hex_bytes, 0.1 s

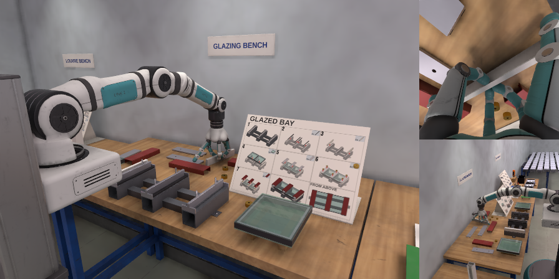R 25 492 1295, 0 100 0, 71 0 -70, 11, tips 0 -12 133, 112 -36 130, 7 12 133, -7 12 134, -112 -36 130. Base. Camera 512, -1 30 96, 100 2 0

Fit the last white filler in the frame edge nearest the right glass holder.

8007FD7B6800800800FFF800800800800800800800800800800800800800800800800800800
